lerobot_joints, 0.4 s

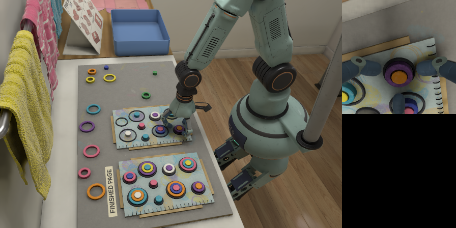R joints 1 11 137 1 22 -41, 301 -4 33, 1 0 -100, 78 63 1, 53, tips 0 -34 135, 30 17 135, -30 17 135. Torso joints 212. Base. Camera 638 716 839, -28 -68 -68, -95 30 9
{"j1.pos": 0.9, "j2.pos": 11.2, "j3.pos": 136.7, "j4.pos": 1.2, "j5.pos": 21.6, "j6.pos": -41.1, "grip.pos": 37, "thumb_x.pos": 0.0, "thumb_y.pos": -34.1, "thumb_z.pos": 135.4, "index_x.pos": 29.8, "index_y.pos": 16.7, "index_z.pos": 135.4, "middle_x.pos": -30.2, "middle_y.pos": 17.1, "middle_z.pos": 135.3, "t1.pos": 212.0, "forward.pos": 0.0, "left.pos": 0.0, "turn_left.pos": 0.0}

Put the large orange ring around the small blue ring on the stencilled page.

{"j1.pos": -3.0, "j2.pos": 11.5, "j3.pos": 128.3, "j4.pos": -0.6, "j5.pos": 29.8, "j6.pos": -35.6, "grip.pos": 37, "thumb_x.pos": 0.0, "thumb_y.pos": -34.2, "thumb_z.pos": 135.4, "index_x.pos": 30.0, "index_y.pos": 17.0, "index_z.pos": 135.5, "middle_x.pos": -30.6, "middle_y.pos": 17.2, "middle_z.pos": 135.3, "t1.pos": 212.0, "forward.pos": -0.1, "left.pos": 0.0, "turn_left.pos": 0.0}
